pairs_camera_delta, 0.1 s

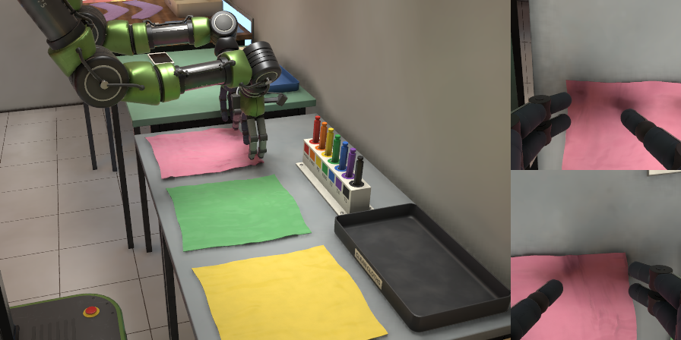R -9 -59 1415, 0 89 45, 29 43 -85, 62, tips 0 -40 145, 12 39 147, -12 39 147. L -61 -135 1553, 0 89 46, 29 44 -85, 47, tips 0 33 145, 12 -31 147, -12 -31 147. Base. Camera 634, 0 -89 -46

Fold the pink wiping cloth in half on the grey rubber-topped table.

R: position x=-1 y=+0 z=+4 grip=-2 thumb thumb_x=+0 thumb_y=+1 thumb_z=+1 index index_x=+0 index_y=-1 index_z=+0 middle middle_x=+0 middle_y=+0 middle_z=+0 | L: grip=-2 thumb thumb_x=+0 thumb_y=+0 thumb_z=+1 index index_x=+0 index_y=+1 index_z=-1 middle middle_x=+0 middle_y=+1 middle_z=-1 | base forward=+0 left=+0 turn_left=+0.0
